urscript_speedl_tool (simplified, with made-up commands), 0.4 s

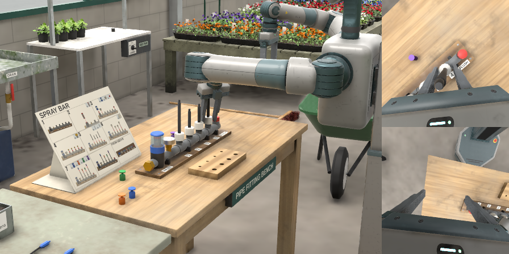R 342 572 2602, 0 100 0, -44 0 -90, 128. L 76 749 2421, -13 96 26, 89 -1 45, 48. Base. Camera 842, 0 31 95, 100 0 0

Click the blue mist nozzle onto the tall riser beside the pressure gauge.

right: speedl(in_tool([0.000, 0.000, 0.000, 0.00, 0.00, 0.00]), a=5)
right: rq_move(0)
left: speedl(in_tool([0.001, 0.000, -0.001, 0.58, -0.02, -1.90]), a=5)
left: rq_move(160)
set_base([0.000, 0.000, 0.000])
